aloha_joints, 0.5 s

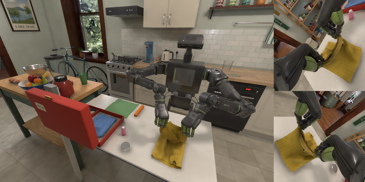R joints 88 29 -89 97 62 -60 43, 548 -26 951, 3 1 -100, 86 51 3, 0, tips 16 41 124, 25 52 126, 2 49 127, -13 47 122, -28 49 109. L joints 64 35 -56 100 55 -76 23, 549 102 951, 3 -1 -100, -85 52 -3, 0, tips 15 -37 125, 25 -50 126, 2 -48 126, -12 -47 122, -28 -49 109. Torso joints 394. Base. Camera 1129 85 1469, -80 -40 -45, -45 89 1
[1.121, 0.609, -0.974, 1.751, 0.969, -1.319, 0.401, 0.00, 0.015, -0.037, 0.125, 0.025, -0.050, 0.126, 0.002, -0.048, 0.126, -0.012, -0.047, 0.122, -0.028, -0.049, 0.109, 1.534, 0.514, -1.547, 1.689, 1.090, -1.052, 0.751, 0.00, 0.016, 0.041, 0.124, 0.025, 0.052, 0.126, 0.002, 0.049, 0.127, -0.013, 0.047, 0.122, -0.028, 0.049, 0.109, 0.394, 0.000, 0.000, 0.000]

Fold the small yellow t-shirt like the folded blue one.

[1.173, 0.502, -0.983, 1.470, 1.102, -1.371, 0.272, 0.00, 0.017, -0.061, 0.116, 0.020, -0.036, 0.120, 0.004, -0.041, 0.122, -0.012, -0.047, 0.122, -0.028, -0.049, 0.109, 1.506, 0.427, -1.519, 1.419, 1.328, -1.077, 0.522, 0.00, 0.018, 0.063, 0.115, 0.020, 0.037, 0.119, 0.004, 0.040, 0.121, -0.013, 0.047, 0.122, -0.028, 0.049, 0.109, 0.394, 0.000, 0.000, 0.000]
